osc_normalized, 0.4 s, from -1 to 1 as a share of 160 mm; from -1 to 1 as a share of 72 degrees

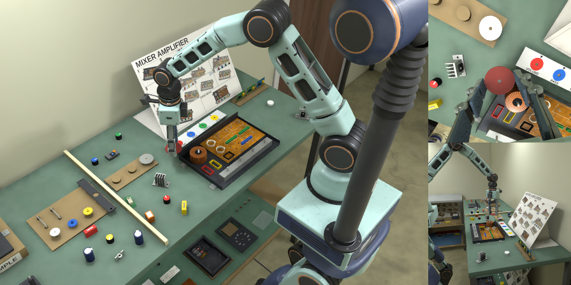R 529 148 944, 1 0 -100, 69 -72 1, 54. Base. Camera -274 790 1904, 51 -53 -68, -72 -70 1

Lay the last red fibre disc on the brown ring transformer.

[-0.226, -0.381, -0.053, -0.003, 0.000, -0.041, 0.35, 0.000, 0.000, 0.000]
